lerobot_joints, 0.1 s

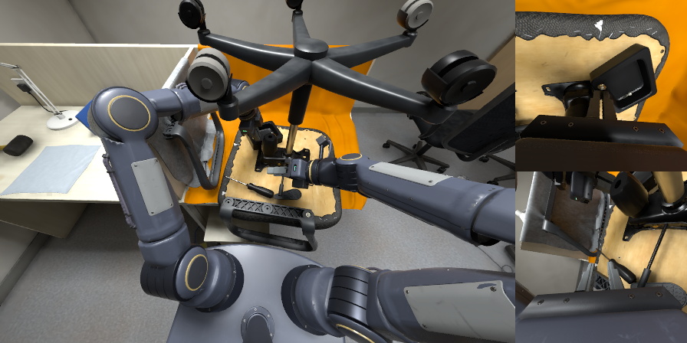R joints -70 9 -55 130 68 37 -55, 361 6 206, 28 79 -55, 35 -62 -70, 23. L joints 1 38 22 79 -25 59 -71, 572 93 151, 18 -26 -95, 98 -9 20, 4. Torso joints 395. Base. Head 9 54. Camera 44 11 649, 57 9 -81, 15 -99 0
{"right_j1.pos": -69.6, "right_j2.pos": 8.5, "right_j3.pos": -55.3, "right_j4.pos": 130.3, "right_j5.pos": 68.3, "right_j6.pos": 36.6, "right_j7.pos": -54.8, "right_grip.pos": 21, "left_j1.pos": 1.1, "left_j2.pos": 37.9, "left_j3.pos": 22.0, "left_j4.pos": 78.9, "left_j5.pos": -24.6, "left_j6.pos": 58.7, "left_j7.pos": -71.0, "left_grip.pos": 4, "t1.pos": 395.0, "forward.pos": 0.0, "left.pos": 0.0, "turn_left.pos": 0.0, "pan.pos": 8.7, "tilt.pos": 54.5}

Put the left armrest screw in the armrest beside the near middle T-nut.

{"right_j1.pos": -69.5, "right_j2.pos": 8.5, "right_j3.pos": -55.3, "right_j4.pos": 130.2, "right_j5.pos": 68.3, "right_j6.pos": 36.6, "right_j7.pos": -54.8, "right_grip.pos": 21, "left_j1.pos": 6.4, "left_j2.pos": 31.3, "left_j3.pos": 21.9, "left_j4.pos": 89.1, "left_j5.pos": -14.9, "left_j6.pos": 50.5, "left_j7.pos": -58.3, "left_grip.pos": 0, "t1.pos": 395.0, "forward.pos": 0.2, "left.pos": 0.0, "turn_left.pos": 0.0, "pan.pos": 8.6, "tilt.pos": 54.5}
